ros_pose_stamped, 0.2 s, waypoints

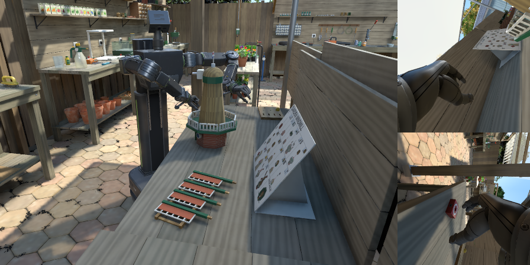R 252 167 75, 29 66 -70, -88 48 8, 68, tips 13 -1 104, 20 80 105, 5 79 105, -8 34 55, -18 33 50. L 538 326 173, 72 22 -66, -70 22 -68, 18, tips 12 -18 105, 13 -60 105, 6 -37 62, -8 -34 56, -18 -33 50. Base. Camera 1639 -751 582, -77 51 -38, 55 83 0
right_pose: {position: {x: 0.2521, y: 0.1667, z: 0.0749}, orientation: {x: -0.457, y: 0.799, z: 0.232, w: 0.314}}
right_gripper: {position: 0.0680}
right_thumb: {thumb_x: 0.0125, thumb_y: -0.0010, thumb_z: 0.1044}
right_index: {index_x: 0.0198, index_y: 0.0796, index_z: 0.1052}
right_middle: {middle_x: 0.0054, middle_y: 0.0794, middle_z: 0.1055}
right_ring: {ring_x: -0.0084, ring_y: 0.0339, ring_z: 0.0554}
right_little: {little_x: -0.0180, little_y: 0.0329, little_z: 0.0504}
left_pose: {position: {x: 0.5379, y: 0.3265, z: 0.1727}, orientation: {x: -0.601, y: 0.686, z: -0.167, w: 0.376}}
left_gripper: {position: 0.0177}
left_thumb: {thumb_x: 0.0121, thumb_y: -0.0184, thumb_z: 0.1045}
left_index: {index_x: 0.0126, index_y: -0.0603, index_z: 0.1053}
left_middle: {middle_x: 0.0056, middle_y: -0.0371, middle_z: 0.0618}
left_ring: {ring_x: -0.0079, ring_y: -0.0340, ring_z: 0.0556}
left_little: {little_x: -0.0177, little_y: -0.0331, little_z: 0.0500}
base: {forward: 0.0000, left: 0.0000, turn_left: 0.000}

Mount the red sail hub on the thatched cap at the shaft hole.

right_pose: {position: {x: 0.2088, y: 0.2388, z: 0.0609}, orientation: {x: -0.594, y: 0.727, z: 0.218, w: 0.264}}
right_gripper: {position: 0.0682}
right_thumb: {thumb_x: 0.0126, thumb_y: -0.0012, thumb_z: 0.1048}
right_index: {index_x: 0.0198, index_y: 0.0800, index_z: 0.1057}
right_middle: {middle_x: 0.0054, middle_y: 0.0796, middle_z: 0.1055}
right_ring: {ring_x: -0.0084, ring_y: 0.0333, ring_z: 0.0553}
right_little: {little_x: -0.0182, little_y: 0.0330, little_z: 0.0501}
left_pose: {position: {x: 0.5377, y: 0.3267, z: 0.1719}, orientation: {x: -0.602, y: 0.684, z: -0.168, w: 0.375}}
left_thumb: {thumb_x: 0.0122, thumb_y: -0.0185, thumb_z: 0.1045}
left_index: {index_x: 0.0126, index_y: -0.0602, index_z: 0.1053}
left_middle: {middle_x: 0.0056, middle_y: -0.0372, middle_z: 0.0611}
left_ring: {ring_x: -0.0079, ring_y: -0.0341, ring_z: 0.0557}
left_little: {little_x: -0.0172, little_y: -0.0332, little_z: 0.0495}
base: {forward: -0.0002, left: -0.0002, turn_left: 0.000}
